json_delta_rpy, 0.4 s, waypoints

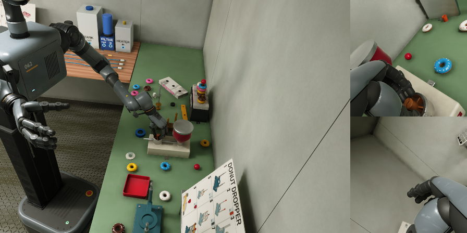R 489 -323 663, 93 37 -3, 37 -93 1, 96, tips 17 -13 122, 29 106 123, 6 107 125, -18 107 121. L 558 261 112, 1 0 -100, -100 4 -1, 23, tips 17 -28 123, 25 -68 124, 6 -66 124, -13 -40 66. Base. Camera 912 -717 1171, -20 73 -66, 92 36 12

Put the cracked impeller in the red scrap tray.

{"right": {"position": {"x": -0.1, "y": 0.2, "z": 0.1}}, "left": {"position": {"x": -0.2, "y": -0.1, "z": 0.2}, "grip": 0.11, "thumb": {"thumb_x": -0.1, "thumb_y": -5.3, "thumb_z": 0.9}, "index": {"index_x": -1.2, "index_y": 7.6, "index_z": 1.0}, "middle": {"middle_x": 0.0, "middle_y": 7.8, "middle_z": 0.5}, "ring": {"ring_x": 0.0, "ring_y": 0.0, "ring_z": 1.0}}, "base": {"forward": -0.1, "left": 0.0, "turn_left": 0.0}}
